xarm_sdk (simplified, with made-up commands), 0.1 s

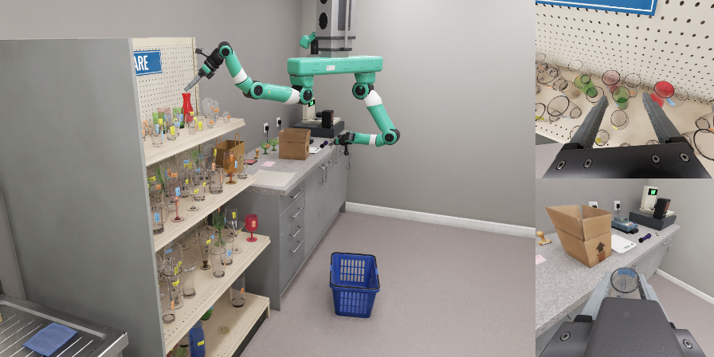R 270 -206 400, 91 -17 -38, -18 -98 0, 46. L 6 793 841, 37 63 -68, 88 -48 3, 64. Base. Camera -1952 1319 1062, 86 -40 -32, -43 -90 -1
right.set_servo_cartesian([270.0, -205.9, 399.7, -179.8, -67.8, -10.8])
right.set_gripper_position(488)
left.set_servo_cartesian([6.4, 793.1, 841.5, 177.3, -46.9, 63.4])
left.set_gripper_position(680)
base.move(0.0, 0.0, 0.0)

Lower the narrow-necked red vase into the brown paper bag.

right.set_servo_cartesian([270.2, -206.0, 400.4, -179.8, -67.9, -10.8])
right.set_gripper_position(382)
left.set_servo_cartesian([33.8, 774.0, 822.4, 178.4, -47.6, 58.1])
base.move(-0.1, 0.1, 0.0)
